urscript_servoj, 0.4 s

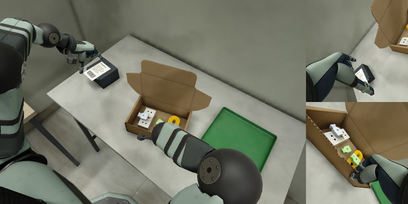R joints 133 10 44 119 37 11 -6, 463 -44 62, -8 -3 -100, 95 30 -8, 0, tips 13 30 105, 14 42 105, 6 37 63, -8 33 56. L joints 159 -16 -53 117 -52 -16 -6, 457 327 252, 0 0 -100, -100 0 0, 61, tips 13 11 103, 13 -89 104, 5 -37 62, -8 -34 55. Torso joints 664. Base. Camera 174 -203 769, 45 36 -81, 62 -78 -1
servoj([2.3194, 0.1767, 0.7737, 2.0815, 0.6498, 0.1838, -0.1040]) # right
rq_move(255) # right
set_thumb([0.013, 0.030, 0.105]) # right
set_index([0.014, 0.042, 0.105]) # right
set_middle([0.006, 0.037, 0.063]) # right
set_ring([-0.008, 0.033, 0.056]) # right
servoj([2.7819, -0.2735, -0.9207, 2.0380, -0.9144, -0.2856, -0.1081]) # left
rq_move(63) # left
set_thumb([0.013, 0.011, 0.103]) # left
set_index([0.013, -0.089, 0.104]) # left
set_middle([0.005, -0.037, 0.062]) # left
set_ring([-0.008, -0.034, 0.055]) # left
set_torso([0.664])
set_base([0.000, 0.000, 0.0000])

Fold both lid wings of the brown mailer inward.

servoj([2.3475, 0.0953, 0.8278, 2.1536, 0.7359, 0.2079, 0.1277]) # right
rq_move(254) # right
set_thumb([0.015, 0.046, 0.098]) # right
set_index([0.017, 0.025, 0.098]) # right
set_middle([0.006, 0.037, 0.058]) # right
set_ring([-0.008, 0.034, 0.052]) # right
set_thumb([0.013, 0.010, 0.103]) # left
set_base([0.000, 0.000, 0.0001])
